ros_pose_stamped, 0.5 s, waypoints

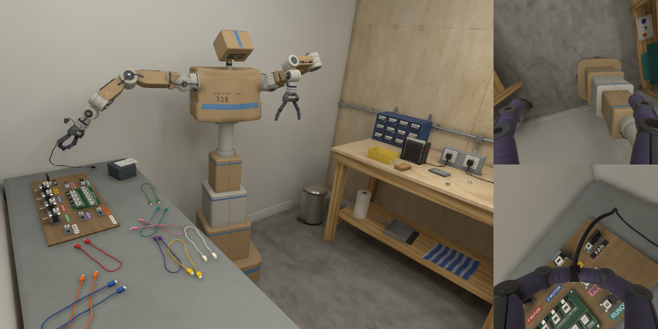R 118 -919 210, -1 -64 -77, -79 47 -38, 6, tips 0 -13 130, 0 10 131. L 314 262 378, 0 0 -100, 0 -100 0, 126, tips 0 75 146, 0 -74 147. Base. Camera 1877 -657 814, -85 37 -38, 38 92 6
right_pose: {position: {x: 0.1179, y: -0.9193, z: 0.2100}, orientation: {x: 0.413, y: -0.844, z: 0.304, w: 0.155}}
right_gripper: {position: 0.0064}
right_thumb: {thumb_x: 0.0000, thumb_y: -0.0127, thumb_z: 0.1297}
right_index: {index_x: 0.0000, index_y: 0.0103, index_z: 0.1305}
left_pose: {position: {x: 0.3144, y: 0.2621, z: 0.3779}, orientation: {x: -1.000, y: -0.001, z: 0.001, w: 0.000}}
left_gripper: {position: 0.1261}
left_thumb: {thumb_x: 0.0000, thumb_y: 0.0746, thumb_z: 0.1460}
left_index: {index_x: 0.0000, index_y: -0.0740, index_z: 0.1466}
base: {forward: 0.0000, left: 0.0000, turn_left: 0.000}

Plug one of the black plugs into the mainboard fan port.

right_pose: {position: {x: 0.1819, y: -0.8954, z: 0.1567}, orientation: {x: 0.597, y: -0.637, z: 0.398, w: 0.282}}
right_gripper: {position: 0.0000}
right_thumb: {thumb_x: 0.0000, thumb_y: 0.0033, thumb_z: 0.1186}
right_index: {index_x: 0.0000, index_y: -0.0147, index_z: 0.1114}
left_pose: {position: {x: 0.3144, y: 0.2621, z: 0.3780}, orientation: {x: -1.000, y: -0.001, z: 0.000, w: -0.001}}
base: {forward: -0.0001, left: 0.0000, turn_left: 0.000}
